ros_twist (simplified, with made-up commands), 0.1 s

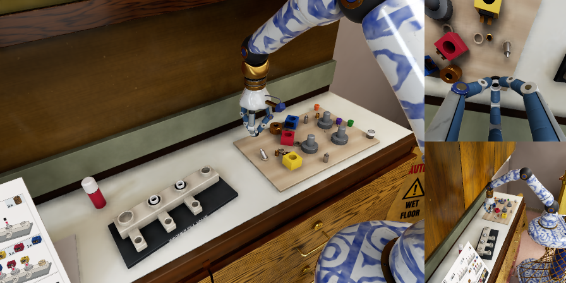R 536 -218 77, 0 0 -100, 66 75 0, 15, tips 0 -15 147, 14 8 147, -14 8 147. Base. Camera 198 358 562, 53 -58 -62, -78 -61 -9

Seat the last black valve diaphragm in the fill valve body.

twist: {linear: {x: 0.043, y: 0.194, z: 0.045}, angular: {x: 0.00, y: 0.00, z: 0.00}}
gripper: {position: 0.000}
thumb: {thumb_x: 0.000, thumb_y: 0.000, thumb_z: 0.000}
index: {index_x: 0.000, index_y: 0.000, index_z: 0.000}
middle: {middle_x: 0.000, middle_y: 0.000, middle_z: 0.000}
cmd_vel: {linear: {x: 0.000, y: 0.000}, angular: {z: 0.00}}
